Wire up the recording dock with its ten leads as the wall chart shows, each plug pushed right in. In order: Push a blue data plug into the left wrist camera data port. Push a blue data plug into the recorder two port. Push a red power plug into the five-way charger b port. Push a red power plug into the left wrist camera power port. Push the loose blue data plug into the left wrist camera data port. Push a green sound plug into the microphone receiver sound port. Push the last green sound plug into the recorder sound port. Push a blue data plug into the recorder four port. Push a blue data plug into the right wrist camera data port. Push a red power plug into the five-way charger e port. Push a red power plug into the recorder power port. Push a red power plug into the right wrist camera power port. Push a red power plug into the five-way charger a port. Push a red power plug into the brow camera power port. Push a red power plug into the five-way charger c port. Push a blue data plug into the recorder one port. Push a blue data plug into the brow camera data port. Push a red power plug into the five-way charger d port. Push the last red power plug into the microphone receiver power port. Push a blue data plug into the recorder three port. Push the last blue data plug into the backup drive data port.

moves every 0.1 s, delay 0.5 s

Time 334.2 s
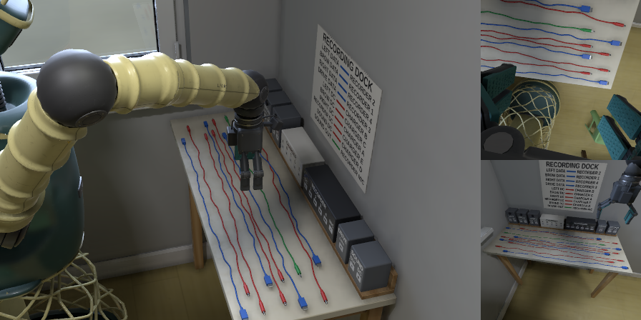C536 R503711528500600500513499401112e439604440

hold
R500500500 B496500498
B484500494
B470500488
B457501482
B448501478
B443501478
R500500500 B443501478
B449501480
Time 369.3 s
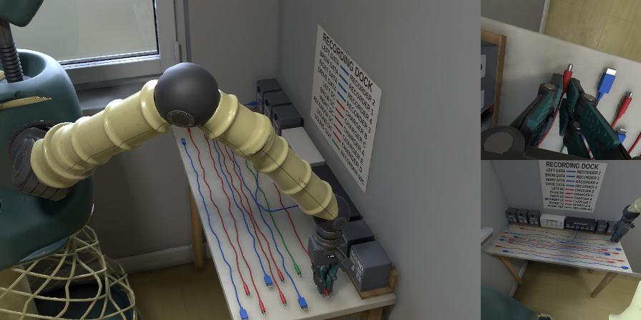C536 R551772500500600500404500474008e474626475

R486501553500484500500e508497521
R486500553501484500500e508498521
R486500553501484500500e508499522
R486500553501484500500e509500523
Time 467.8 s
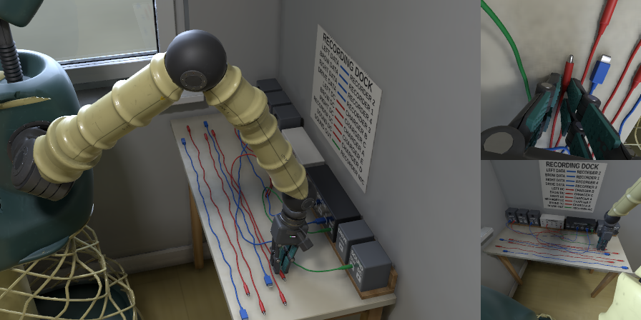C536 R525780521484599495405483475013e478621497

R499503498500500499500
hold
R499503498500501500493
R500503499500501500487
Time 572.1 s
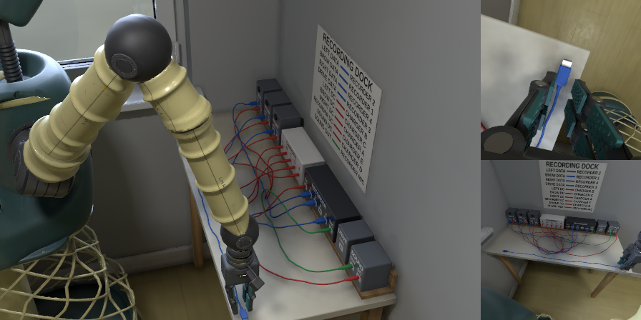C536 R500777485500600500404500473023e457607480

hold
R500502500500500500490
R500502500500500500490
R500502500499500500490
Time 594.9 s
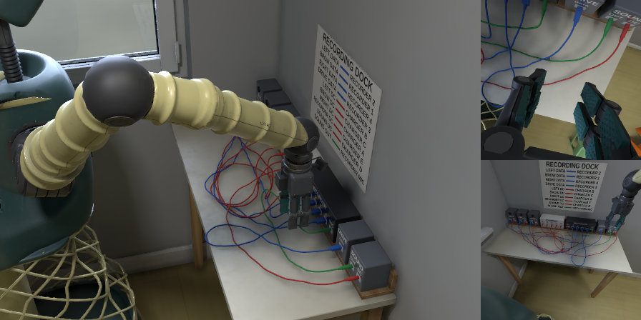C536 R532735519500600500527500404050e450615458

hold
hold
hold
hold
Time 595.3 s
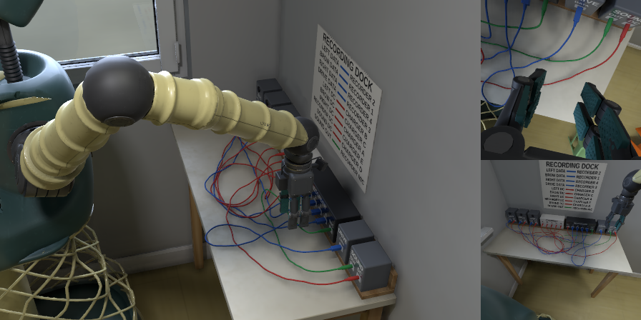C536 R532735519500600500527500404050e450615458

hold
hold
hold
hold
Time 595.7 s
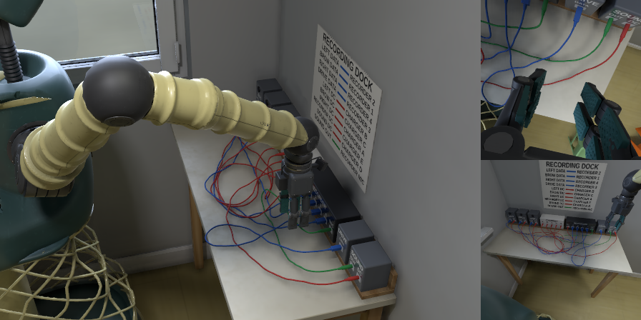C536 R532735519500600500527500404050e450615458

done
